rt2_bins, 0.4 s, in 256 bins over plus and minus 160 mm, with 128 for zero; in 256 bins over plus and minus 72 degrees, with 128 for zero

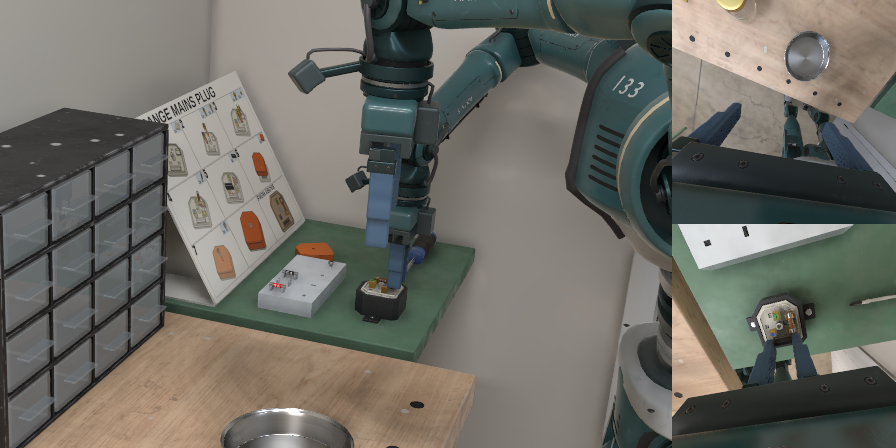R 365 -279 59, 1 0 -100, -17 -98 0, 23. L 364 262 341, 0 0 -100, 0 -100 0, 110. Base. Camera 304 1292 694, 10 -94 -34, -99 -13 7

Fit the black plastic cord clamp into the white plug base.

0 128 129 122 128 128 128 211 128 128 128 128 128 128 0 128 128 128
